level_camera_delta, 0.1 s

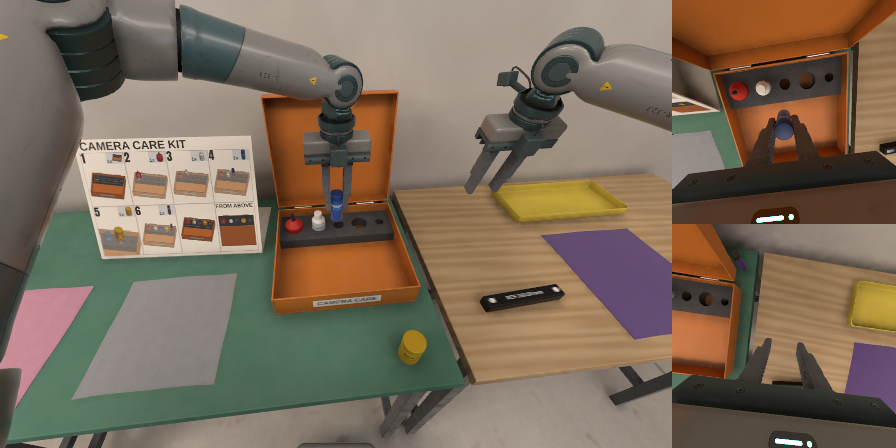R 326 352 490, -2 98 20, 99 0 10, 47. L 1 398 484, 0 100 -2, 99 0 10, 29. Base. Head 0 44. Camera 561, 0 69 72, 100 0 0

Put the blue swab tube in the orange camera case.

R500500500 L503521553502500500494 B500500500 E499499
